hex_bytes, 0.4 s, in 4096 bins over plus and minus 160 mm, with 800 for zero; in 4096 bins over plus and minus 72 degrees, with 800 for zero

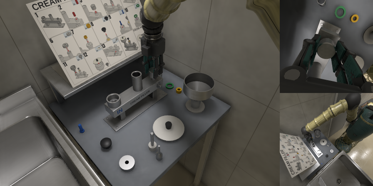R 20 521 683, -1 100 -1, 74 1 -67, 38. Camera 666, -5 69 72, 100 7 0

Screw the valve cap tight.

7FA7FE7F880780646390C
